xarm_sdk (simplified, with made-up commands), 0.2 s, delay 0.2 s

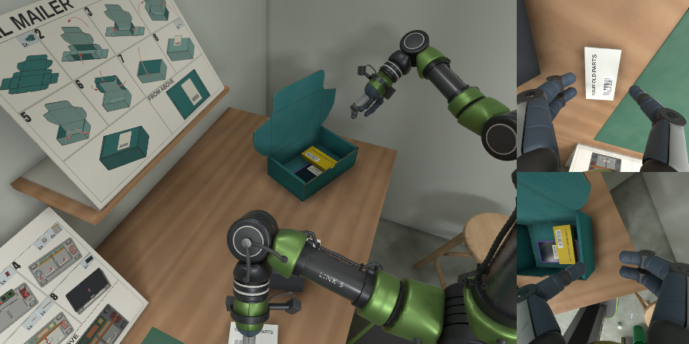R 596 -203 132, 25 23 -94, 13 -97 -20, 42, tips 0 -30 129, 12 29 131, -12 29 131. L 282 411 57, 1 -1 -100, -76 65 -1, 76, tips 0 47 146, 12 -46 147, -12 -46 146. Camera 62 541 740, 59 -41 -70, -58 -82 -1
right.set_servo_cartesian([596.3, -202.8, 131.5, -168.0, -15.9, 4.4])
right.set_gripper_position(281)
right.move_thumb(0.0, -30.1, 129.4)
right.move_index(11.5, 28.5, 130.6)
right.move_middle(-11.5, 28.9, 130.6)
left.set_servo_cartesian([282.0, 410.7, 56.6, -179.3, 0.1, -130.8])
left.set_gripper_position(510)
left.move_thumb(0.0, 47.0, 145.6)
left.move_index(11.5, -45.8, 147.0)
left.move_middle(-11.5, -45.8, 146.4)

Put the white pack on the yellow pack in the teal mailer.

right.set_servo_cartesian([596.1, -203.0, 131.6, -168.0, -16.0, 4.4])
right.move_thumb(0.0, -30.8, 129.6)
right.move_index(11.5, 28.5, 130.5)
right.move_middle(-11.5, 29.1, 130.5)
left.set_servo_cartesian([281.5, 409.4, 45.8, -179.5, 0.1, -130.0])
left.set_gripper_position(511)
left.move_thumb(0.0, 46.8, 145.5)
left.move_index(11.5, -46.1, 147.0)
left.move_middle(-11.5, -46.1, 146.4)
